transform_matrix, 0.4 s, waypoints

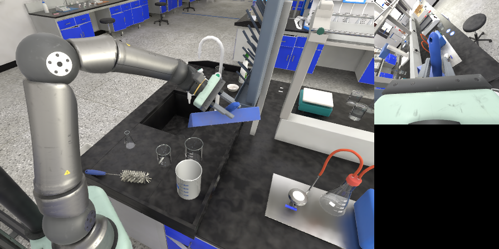R 572 -41 453, 42 -80 -44, -83 -15 -53, 30. Base. Camera 126 -376 844, 47 61 -64, 79 -61 0
matrix: -0.360 -0.834 0.417 0.572 -0.585 -0.147 -0.798 -0.041 0.727 -0.531 -0.435 0.453; gripper: 0.030
base: 0.000 0.000 0.000

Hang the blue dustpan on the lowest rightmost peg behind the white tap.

matrix: -0.083 -0.689 0.720 0.597 -0.692 -0.480 -0.539 0.054 0.717 -0.543 -0.437 0.535; gripper: 0.000
